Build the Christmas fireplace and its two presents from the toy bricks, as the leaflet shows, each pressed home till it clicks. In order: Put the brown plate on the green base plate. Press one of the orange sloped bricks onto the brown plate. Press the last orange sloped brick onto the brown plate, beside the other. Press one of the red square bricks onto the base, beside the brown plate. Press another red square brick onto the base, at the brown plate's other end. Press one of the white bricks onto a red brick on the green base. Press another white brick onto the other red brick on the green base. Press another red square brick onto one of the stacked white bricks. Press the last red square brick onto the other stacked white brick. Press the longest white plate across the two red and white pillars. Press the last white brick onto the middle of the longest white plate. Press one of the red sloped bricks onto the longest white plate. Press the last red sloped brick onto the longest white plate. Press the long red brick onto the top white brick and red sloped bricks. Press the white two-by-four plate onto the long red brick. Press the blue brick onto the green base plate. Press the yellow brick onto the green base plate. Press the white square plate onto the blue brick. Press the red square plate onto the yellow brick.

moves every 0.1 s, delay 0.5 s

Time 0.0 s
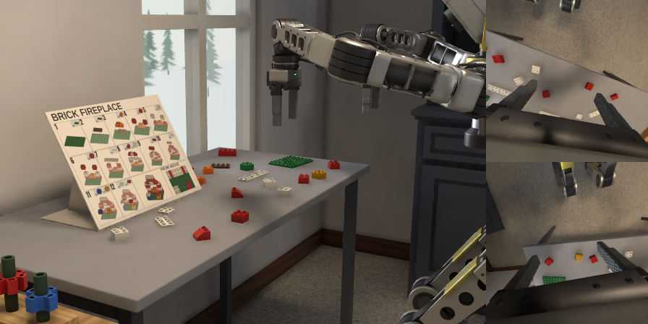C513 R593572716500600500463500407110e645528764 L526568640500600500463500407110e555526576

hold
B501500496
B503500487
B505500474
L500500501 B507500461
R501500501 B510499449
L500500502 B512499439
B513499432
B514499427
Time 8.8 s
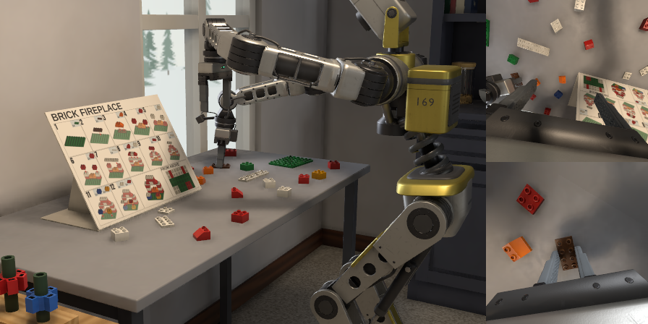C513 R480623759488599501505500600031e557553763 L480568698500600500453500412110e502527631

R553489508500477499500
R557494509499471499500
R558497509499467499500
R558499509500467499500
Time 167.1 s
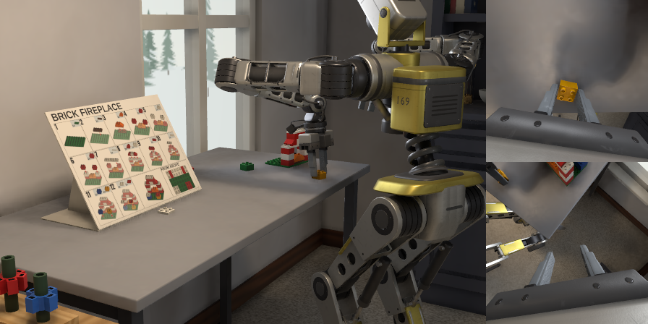C513 R603582793478597491462500593050e687528789 L557623723509599491571500570030e491544698

L479481516500499500500
L469482525
L465481532500498501500
L466479534501497501500
L468478536502495501500
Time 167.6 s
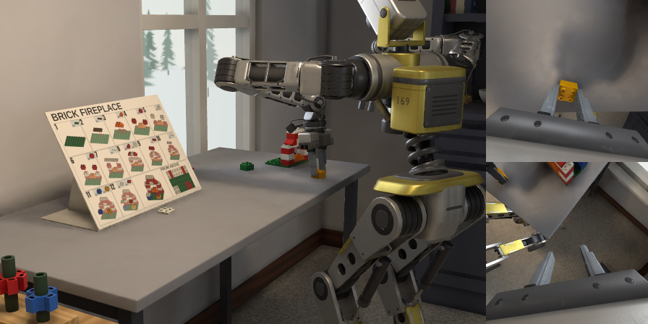C513 R603582793478597491462500593050e687528788 L556620724509599491571500570030e490542696

L469478537502495502500e503488504
L471480539501495502500e506488511
L473483540500496500500
L476491543499497499500
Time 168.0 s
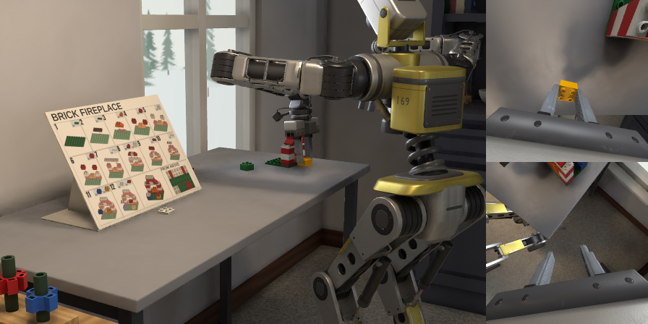C513 R603582793478597491462500593050e687528788 L543612735509599492570500572030e489537691

L479500545499498499500
L487516542
L495528536500499500500
L502534526
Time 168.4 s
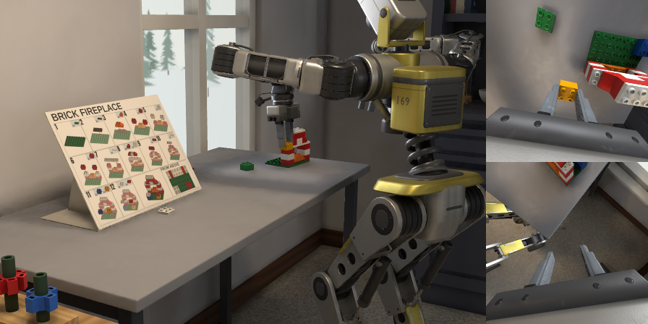C513 R603582793478597491462500593050e687528788 L530603751508600494564500577030e490534694

L507532517501499500500
L507526509
L505518504
L503509501
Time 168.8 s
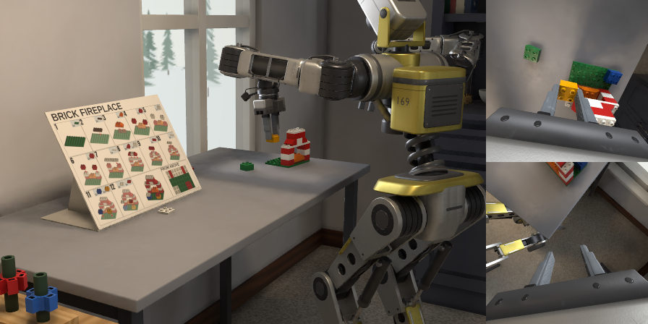C513 R603582793478597491462500593050e687528788 L522605769510599492562500578030e497538707

hold
hold
hold
L500502500
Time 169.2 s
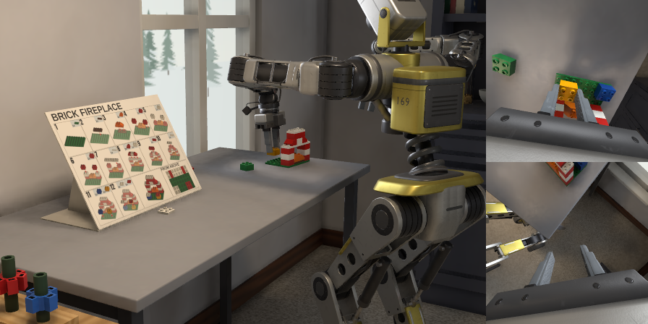C513 R603582793478597491462500593050e687528788 L524617775510599493561500579030e500544712

L500503500500499500500
L500504500
L500503500
L500504499
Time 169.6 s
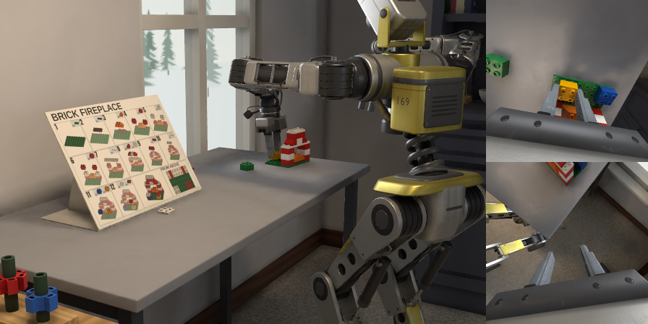C513 R603582793478597491462500593050e687528788 L525618775510599493561500579030e500545712

L500505499
L500508500
L501511499499500500500
L500507499
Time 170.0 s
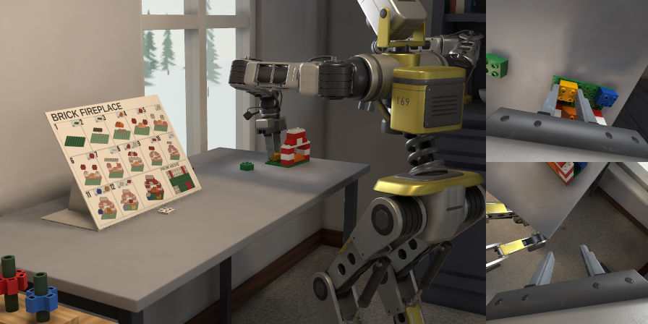C513 R603582793478597491462500593050e687528788 L525620775510599493561500580030e500545713

L500502499
hold
hold
hold
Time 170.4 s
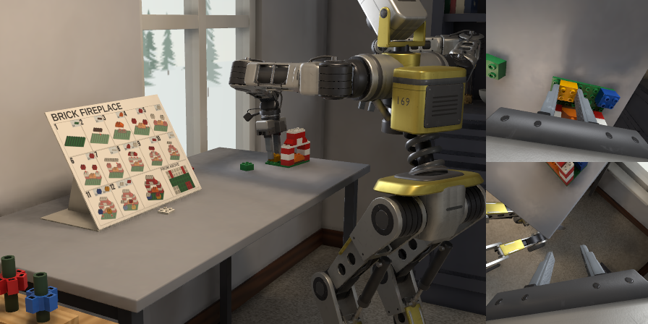C513 R603582793478597491462500593050e687528788 L525621775510599493561500579030e501546713

L500501500500500500520
hold
hold
hold
L500493499
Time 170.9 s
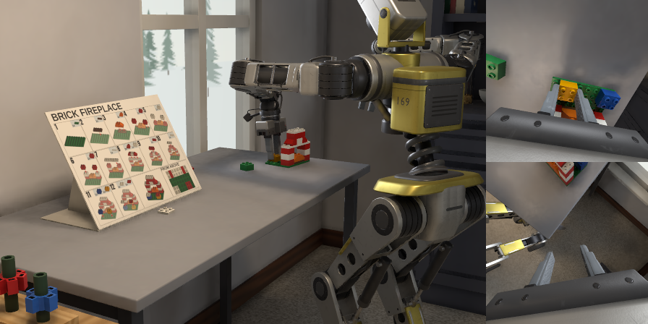C513 R603582793478597491462500593050e687528788 L525621775510599493561500579030e501546713

L498482497
L493476487
L485478471
L480483458500499501500
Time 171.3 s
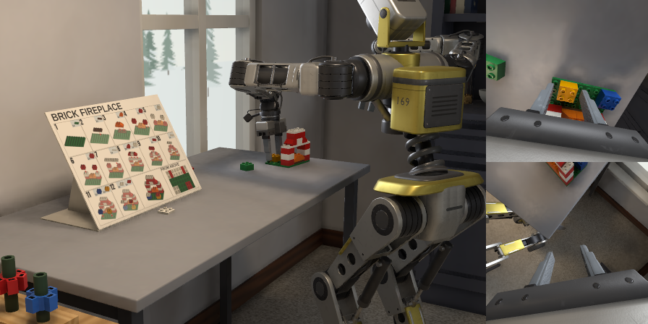C513 R603582793478597491462500593050e687528788 L525621775510599493561500579050e501546713

L478489453e476487454
L479493451501499501500
L479495450501498501500
L479497449500498502500
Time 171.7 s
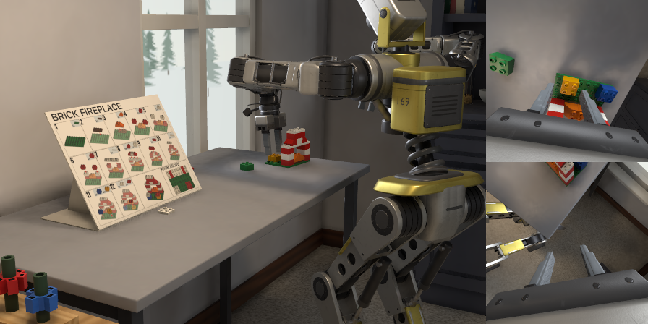C513 R603582793478597491462500593050e687528788 L523614771510599493561500579050e496541706

L480497450500498502500
L480498450501497502500
L479499450502497502500
L478499450501497503500
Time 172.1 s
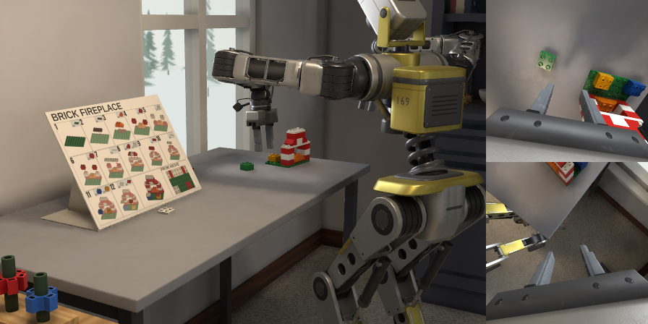C513 R603582793478597491462500593050e687528788 L514609751508600495559499580050e487538685

L478499450501497503500
L478499450501497503500
L477500450501497503500
L477500451502496503500
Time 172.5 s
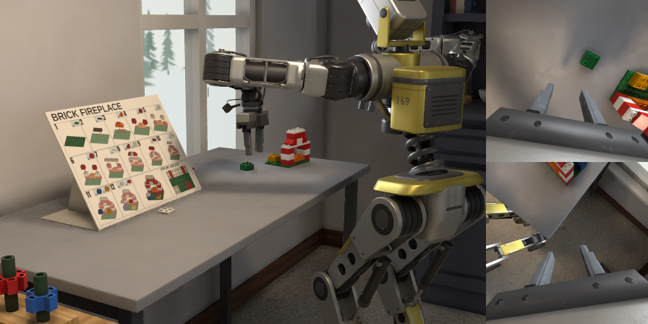C513 R603582793478597491462500593050e687528788 L506608730505600497556500583050e484539660

L476500451502496503500e532517448
L475500451501497503500e535519452
L475500452501498503500
L474501452501498503500
